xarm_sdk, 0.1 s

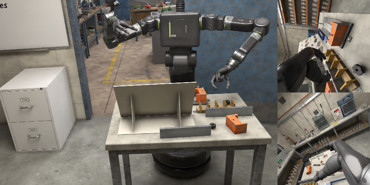R 550 -212 486, 14 91 -38, 99 -15 0, 96, tips 15 -12 123, 21 106 124, 4 106 125, -13 107 122, -28 104 102. L 461 293 124, 66 5 -75, -9 100 -2, 50, tips 15 -14 124, 24 -79 125, 6 -80 125, -10 -40 66, -21 -39 60. Base. Camera 1986 225 765, -88 -26 -40, -25 97 -7
right.set_servo_cartesian([549.6, -211.9, 486.4, -179.3, -67.6, 80.5])
right.set_gripper_position(850)
right.move_thumb(14.9, -12.0, 123.1)
right.move_index(21.1, 105.6, 124.2)
right.move_middle(3.9, 106.3, 125.3)
right.move_ring(-12.5, 106.7, 121.6)
right.move_little(-28.1, 104.4, 102.2)
left.set_servo_cartesian([461.0, 293.5, 124.4, -178.6, 41.5, -173.9])
left.set_gripper_position(446)
left.move_thumb(15.4, -13.9, 123.9)
left.move_index(23.7, -79.0, 125.2)
left.move_middle(6.4, -79.6, 125.3)
left.move_ring(-9.8, -40.1, 66.2)
left.move_little(-21.2, -38.9, 59.7)
base.move(0.0, 0.0, 0.0)

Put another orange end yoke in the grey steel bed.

right.set_servo_cartesian([550.3, -210.3, 486.3, -179.2, -67.5, 80.5])
left.set_servo_cartesian([461.4, 294.5, 123.8, -178.6, 41.5, -173.9])
left.move_thumb(15.1, -13.5, 124.2)
left.move_index(24.1, -79.6, 125.2)
left.move_middle(6.9, -80.1, 125.2)
left.move_ring(-9.9, -40.1, 66.2)
left.move_little(-21.3, -39.3, 59.3)
base.move(10.5, 52.2, -2.4)
